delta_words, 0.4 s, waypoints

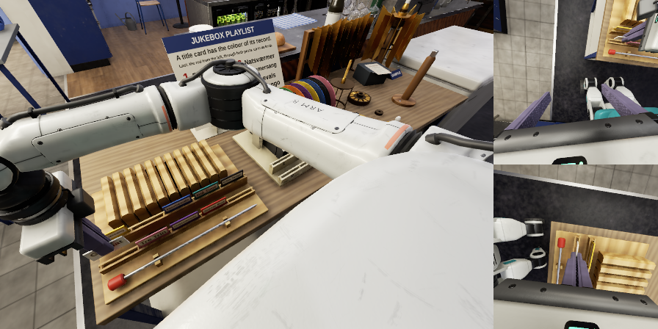R -290 417 145, 0 100 0, -53 0 85, 2. L -343 238 -108, 0 100 0, 68 0 74, 128. Base. Head -41 49. Camera 1301, 0 75 66, 100 0 0

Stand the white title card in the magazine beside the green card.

R right 53 up 24 away 38 tipaway 0 close 2 L right 0 B500500500 E500499
